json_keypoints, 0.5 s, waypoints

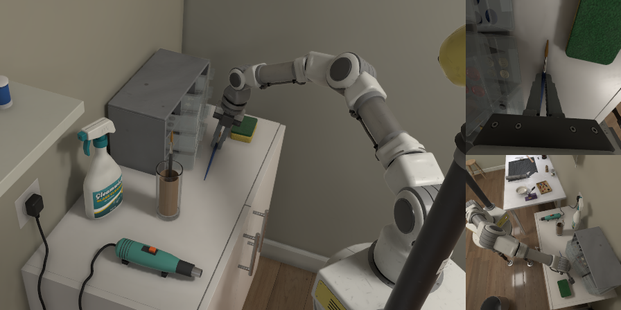R 692 31 16, 14 17 -98, -64 -74 -22, 8. Camera -354 727 1002, 63 -46 -63, -52 -85 10
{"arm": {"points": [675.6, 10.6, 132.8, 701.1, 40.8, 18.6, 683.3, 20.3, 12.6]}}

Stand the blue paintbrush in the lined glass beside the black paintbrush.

{"arm": {"points": [539.9, 82.6, 285.2, 606.9, 69.2, 186.0, 595.5, 53.2, 182.5]}}
